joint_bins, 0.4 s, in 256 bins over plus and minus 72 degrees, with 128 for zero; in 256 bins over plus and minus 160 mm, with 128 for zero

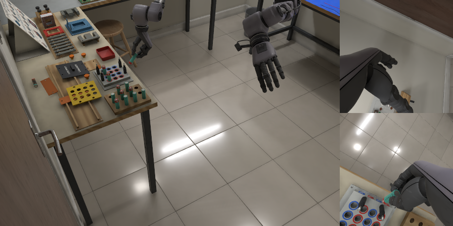R joints -43 2 113 0 -66 -132, 135 -333 905, 47 -45 -76, -51 56 -65, 10, tips 15 34 124, 21 59 126, 5 58 125, -12 43 56, -28 41 50. L joints -10 20 122 159 57 -169, 480 333 1126, 34 53 -78, -92 2 -39, 96, tips 15 12 123, 26 -105 124, 5 -106 125, -16 -106 122, -40 -102 103. Torso joints 706. Base. Camera 1366 306 1778, -68 -25 -69, -33 94 -2

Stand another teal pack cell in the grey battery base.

133 182 140 206 106 160 0 128 128 128 128 128 128 128 128 128 128 128 128 128 128 128 128 128 128 128 128 128 255 128 128 128 128 128 128 128 128 128 128 128 128 128 128 128 128 128 128 128
